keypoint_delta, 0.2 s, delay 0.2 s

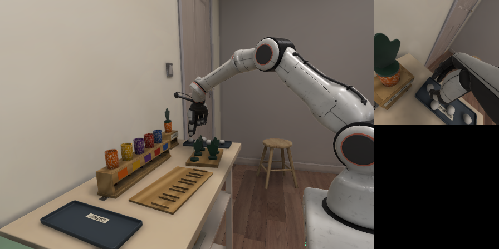R 11 275 1185, -17 98 2, 12 0 99, 35, tips 21 38 177, 33 95 178, 9 94 178, -14 57 93, -31 56 85. Base. Camera 1103, -1 19 98, 100 4 0

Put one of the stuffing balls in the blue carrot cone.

R495528500500501499501501499t500500500r500500500l500500500 B500500500
